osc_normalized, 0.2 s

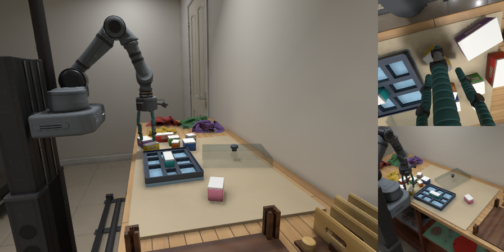R 349 187 89, 1 0 -100, -50 86 -1, 66. Base. Camera 356 -935 396, 17 96 -23, 98 -18 -3

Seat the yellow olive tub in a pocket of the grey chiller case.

[0.002, 0.002, -0.090, 0.002, 0.014, -0.014, -0.03, 0.000, 0.000, 0.000]
